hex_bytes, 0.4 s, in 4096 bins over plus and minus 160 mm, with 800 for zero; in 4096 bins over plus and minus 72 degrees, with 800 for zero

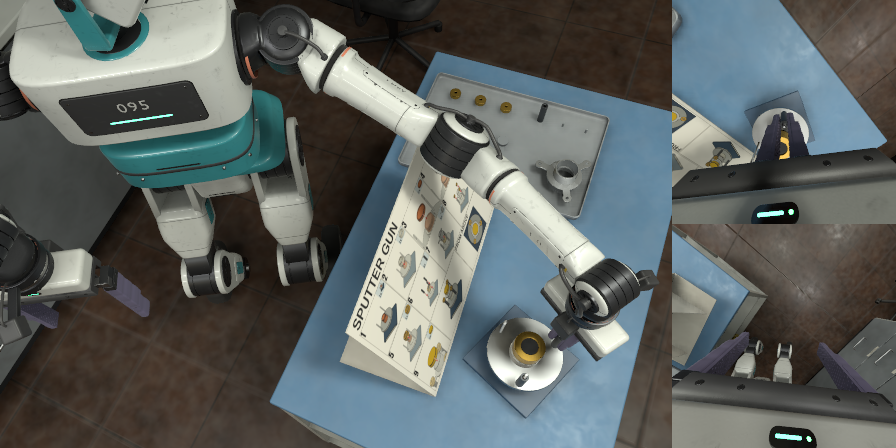R -441 770 253, 0 100 0, -100 0 -9, 128. L 270 1018 259, 0 100 0, 50 0 -86, 12. Base. Camera 1127, -10 89 44, 99 12 0

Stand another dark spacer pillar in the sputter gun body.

8008008008008008000007F9801845800800800CF3800800800
